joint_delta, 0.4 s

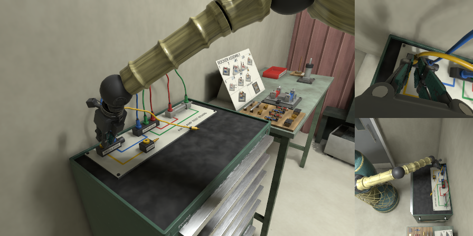R joints 114 3 37 70 -76 -40 67, 1013 15 79, 51 -4 -86, -7 -100 0, 13. Torso joints 732. Base. Camera 427 380 486, 53 -71 -47, -81 -59 -3

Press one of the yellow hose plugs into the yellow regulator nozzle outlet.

R490495493494498508503494
